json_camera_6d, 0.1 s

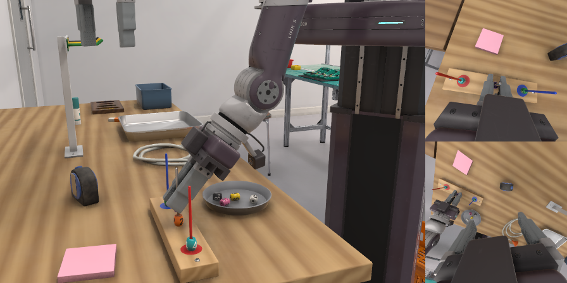R -190 -183 743, 2 96 28, -81 -15 57, 94. L -60 94 667, -60 80 3, -31 -26 91, 15. Camera 344, -1 -96 -28
{"right": {"position": [-0.190, -0.183, 0.743], "rotation": [-0.587, 0.234, -0.775, -0.810, -0.150, 0.567], "gripper": 0.094}, "left": {"position": [-0.060, 0.094, 0.667], "rotation": [-0.738, -0.538, -0.407, -0.311, -0.264, 0.913], "gripper": 0.015}}

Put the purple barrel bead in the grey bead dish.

{"right": {"position": [-0.190, -0.183, 0.744], "rotation": [-0.587, 0.232, -0.776, -0.810, -0.151, 0.567], "gripper": 0.094}, "left": {"position": [-0.060, 0.066, 0.658], "rotation": [-0.739, -0.537, -0.407, -0.311, -0.264, 0.913], "gripper": 0.000}}
